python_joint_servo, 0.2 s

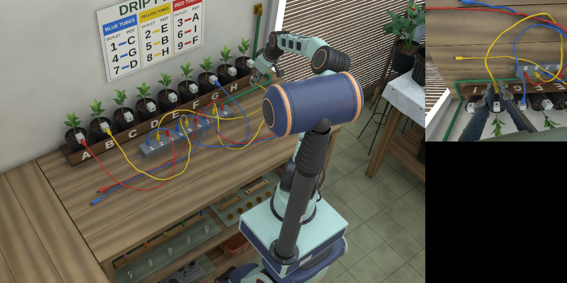R joints 57 46 39 82 -23 43 -31, 607 -309 175, 35 1 -94, -22 97 -7, 13. Torso joints 368. Base. Camera -536 780 1486, 54 -41 -73, -58 -82 4
arm.servo_j([1.000, 0.804, 0.674, 1.434, -0.395, 0.752, -0.548])
arm.gripper.move(0.013)
torso.move(0.368)
base.move(0.000, 0.000, 0.000)

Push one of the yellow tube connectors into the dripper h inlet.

arm.servo_j([0.879, 0.836, 0.611, 1.316, -0.407, 0.779, -0.431])
arm.gripper.move(0.006)
